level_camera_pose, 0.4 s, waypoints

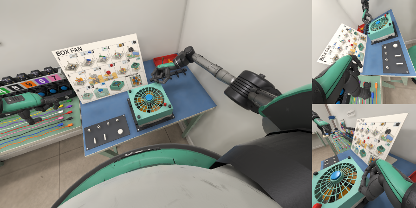R 9 520 441, -35 71 -61, -87 -1 49, 3, tips 18 34 106, 18 58 108, 6 45 62, -11 43 56, -22 42 51. L -434 446 212, 1 100 0, -63 0 -78, 32, tips 15 -15 108, 15 -80 110, 7 -43 74, -10 -40 66, -22 -39 59. Base. Head -15 59. Camera 1433, 0 86 51, 100 0 0
R502630360465571439413499549003t500500500i500500500m500500500r500500500l500500500 L392612303501600500437500422032t500500500i500500500m500500500r500500500l500500500 B500500500 E500500

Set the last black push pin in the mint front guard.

R502630360465571439413499549000t501506497i501492496m500499501
